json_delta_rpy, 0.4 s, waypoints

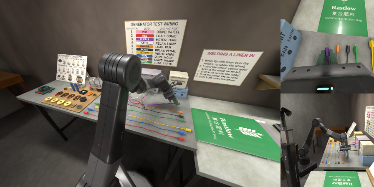R 106 -614 56, -46 -42 -79, -68 74 0, 15. Base. Head -42 34. Camera -104 -62 500, 61 -55 -57, -67 -74 0

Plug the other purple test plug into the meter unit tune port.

{"arm": {"position": {"x": 6.3, "y": -23.5, "z": 45.7}, "rotation": {"roll": -0.1, "pitch": -0.3, "yaw": 25.8}, "grip": 0.00}, "base": {"forward": 0.1, "left": -0.2, "turn_left": 0.0}}
